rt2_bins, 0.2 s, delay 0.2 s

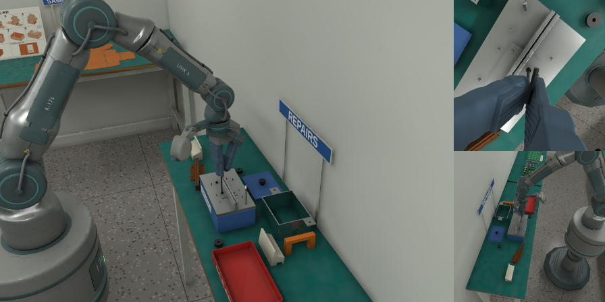R 532 154 168, 0 0 -100, -88 -48 0, 3. Base. Camera 438 -901 898, 9 84 -53, 99 -13 -3

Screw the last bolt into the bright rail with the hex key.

0 129 128 127 128 127 161 255 128 128 128
